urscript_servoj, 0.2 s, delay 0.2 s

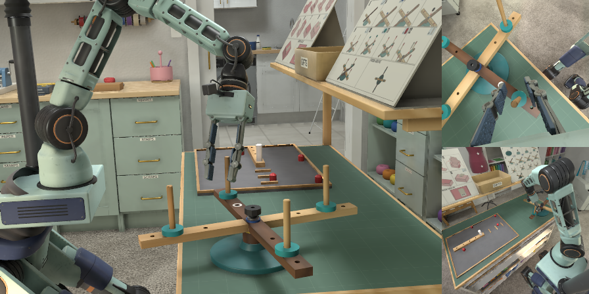R joints -30 25 -52 106 -7 62 -77, 413 -197 889, -21 -39 -90, -88 48 0, 44. Torso joints 200. Base. Camera 336 -1324 1204, 7 97 -22, 100 -8 -4
servoj([-0.5274, 0.4429, -0.9035, 1.8571, -0.1271, 1.0768, -1.3464])
rq_move(174)
set_torso([0.200])
set_base([0.000, 0.000, 0.0000])

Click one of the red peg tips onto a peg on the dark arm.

servoj([-0.5465, 0.4730, -0.8060, 1.7547, 0.0507, 1.1327, -1.3278])
rq_move(182)
set_base([0.000, 0.000, -0.0001])
